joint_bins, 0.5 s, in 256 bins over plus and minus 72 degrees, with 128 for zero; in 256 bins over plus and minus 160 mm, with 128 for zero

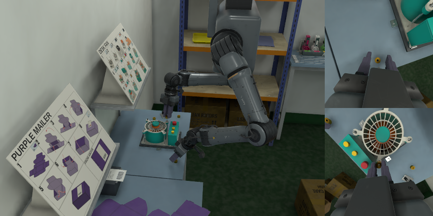R joints -19 -7 -9 114 -37 -89 -21, 317 -76 126, 9 19 -98, 89 -45 0, 17. L joints -36 31 -27 111 3 -34 13, 243 171 34, 48 -24 -85, -45 -89 0, 43. Torso joints 602. Base. Camera 101 1527 1134, 13 -85 -51, -99 -15 0

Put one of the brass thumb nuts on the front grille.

128 129 127 127 128 129 129 28 128 128 128 128 128 128 128 117 128 128 128 128
